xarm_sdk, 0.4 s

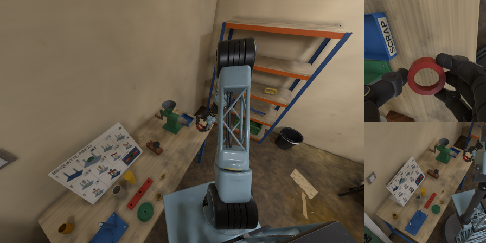R 658 -147 908, 20 36 -91, -82 -45 -36, 54, tips 0 -37 176, 30 25 177, 0 40 178, -30 26 177. Camera 18 183 1695, 67 -18 -72, -25 -97 0
arm.set_servo_cartesian([657.7, -146.8, 908.0, -158.5, 11.6, -56.8])
arm.set_gripper_position(299)
arm.move_thumb(0.0, -37.1, 175.5)
arm.move_index(30.3, 24.6, 177.0)
arm.move_middle(0.0, 39.8, 178.2)
arm.move_ring(-30.3, 25.9, 177.3)

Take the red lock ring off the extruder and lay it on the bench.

arm.set_servo_cartesian([655.5, -170.2, 888.1, -174.5, 3.0, -58.0])
arm.set_gripper_position(216)
arm.move_thumb(0.0, -13.2, 168.4)
arm.move_index(30.3, 17.5, 175.0)
arm.move_middle(0.0, 20.8, 174.2)
arm.move_ring(-30.3, 17.1, 174.2)
